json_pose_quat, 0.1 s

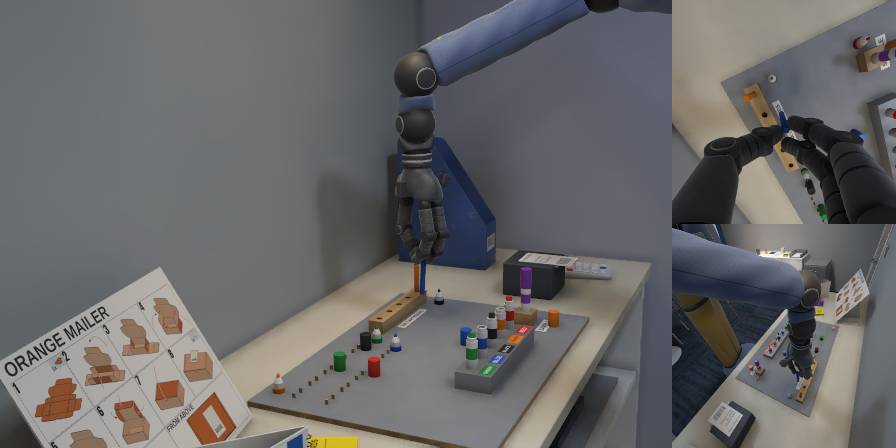R 736 -553 138, -3 4 -100, -70 71 5, 0, tips 0 -12 176, 15 13 179, -15 7 176. Base. Camera 586 1161 603, 18 -96 -23, -98 -18 -3
{"arm": {"position": [0.736, -0.553, 0.138], "rotation": [0.007, 0.381, -0.924, -0.024], "gripper": 0.000, "thumb": [0.000, -0.012, 0.176], "index": [0.015, 0.013, 0.179], "middle": [-0.015, 0.007, 0.176]}, "base": [0.000, 0.000, 0.000]}

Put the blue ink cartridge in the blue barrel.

{"arm": {"position": [0.716, -0.503, 0.184], "rotation": [0.008, 0.418, -0.908, -0.025], "thumb": [0.000, -0.007, 0.175], "index": [0.015, 0.006, 0.176]}}
